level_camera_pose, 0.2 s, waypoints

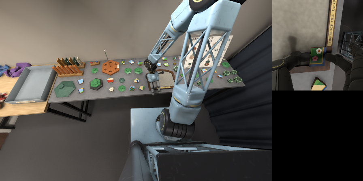R 176 779 457, 23 96 -18, 11 -21 -97, 37, tips 0 -31 158, 30 100 174, 0 29 160, -30 100 174. Base. Head -2 63. Camera 802, 0 89 45, 100 0 0
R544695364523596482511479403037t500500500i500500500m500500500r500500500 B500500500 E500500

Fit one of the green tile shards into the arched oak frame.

R544695364523596482511479403039t500499500m500501500r500501500 B500500501 E501500
